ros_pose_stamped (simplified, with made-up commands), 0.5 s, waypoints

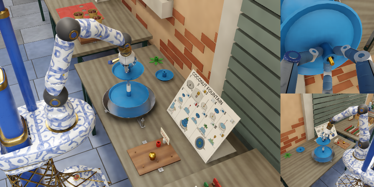R 481 160 1026, 19 35 -92, 44 81 40, 23, tips 0 -18 146, 19 11 146, -16 10 146. Base. Camera -18 -1133 2046, 30 69 -66, 91 -41 0
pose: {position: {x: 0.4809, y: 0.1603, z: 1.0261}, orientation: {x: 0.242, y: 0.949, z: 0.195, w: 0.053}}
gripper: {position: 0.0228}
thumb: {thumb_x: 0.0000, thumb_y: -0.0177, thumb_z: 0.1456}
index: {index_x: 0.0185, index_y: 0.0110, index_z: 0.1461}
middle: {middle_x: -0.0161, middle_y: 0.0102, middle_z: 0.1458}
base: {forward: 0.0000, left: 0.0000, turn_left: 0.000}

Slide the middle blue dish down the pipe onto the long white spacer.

pose: {position: {x: 0.4799, y: 0.1601, z: 0.9353}, orientation: {x: 0.239, y: 0.936, z: 0.250, w: 0.066}}
gripper: {position: 0.0081}
thumb: {thumb_x: 0.0010, thumb_y: -0.0066, thumb_z: 0.1405}
index: {index_x: -0.0022, index_y: 0.0011, index_z: 0.1344}
middle: {middle_x: 0.0027, middle_y: 0.0044, middle_z: 0.1367}
